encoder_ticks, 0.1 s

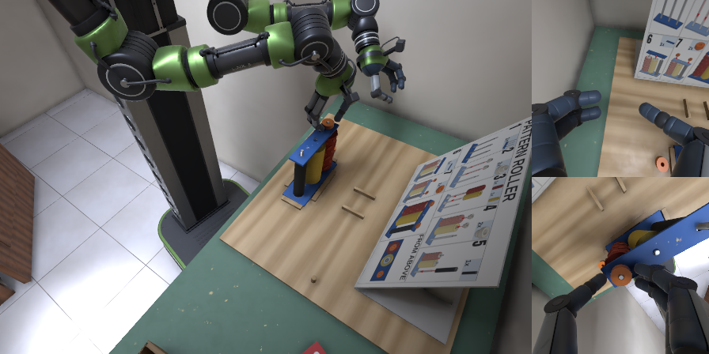R joints -50 14 89 16 -66 155, 404 205 186, 0 0 -100, -29 -96 0, 38, tips 0 -28 146, 12 27 147, -12 27 146. L joints 48 -12 105 57 -86 39, 457 418 172, 68 18 -71, 25 -97 0, 46, tips 0 32 129, 12 -31 131, -12 -31 131. Torso joints 834. Base. Camera 737 -282 687, -48 40 -78, 67 74 -4
1481,2204,3061,2230,1295,3811,38,0,-28,146,12,27,147,-12,27,146,2590,1913,3239,2694,1075,2494,46,0,32,129,12,-31,131,-12,-31,131,834,0,0,2048

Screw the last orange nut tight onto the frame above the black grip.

1494,2216,3072,2296,1237,3705,38,0,-28,146,12,27,147,-12,27,147,2590,1913,3239,2694,1075,2493,46,0,32,129,12,-32,131,-12,-31,131,834,0,0,2048
